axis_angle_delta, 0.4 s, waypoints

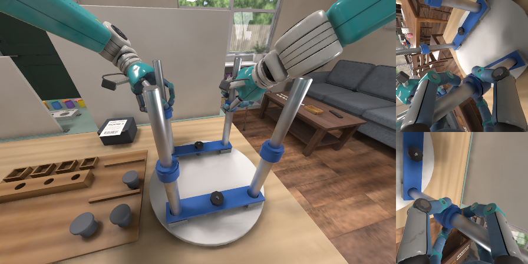R 539 -163 1014, 72 24 -65, 67 -52 53, 30, tips 0 -32 123, 12 0 117, 0 12 117, -32 0 123. L 505 25 1013, -47 -60 -65, -27 80 -54, 29, tips 0 30 123, 12 0 116, 0 -13 117, -34 0 123. Base. Head -8 36. Camera 163 -12 1171, 80 -11 -59, -14 -99 0

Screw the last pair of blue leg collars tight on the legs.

right position: 0.1 -0.1 0.1; rotation: 0.00 0.05 1.00 1.0; gripper: 3.5; thumb: 0.0 -0.3 0.0; index: 0.3 0.0 0.1; middle: 0.0 0.3 0.1; ring: -0.3 0.0 0.0
left position: -0.2 0.2 0.0; rotation: 0.32 0.26 0.91 1.7; gripper: 3.4; thumb: 0.0 0.4 0.0; index: 0.3 0.0 0.1; middle: 0.0 -0.3 0.1; ring: -0.3 0.0 0.0
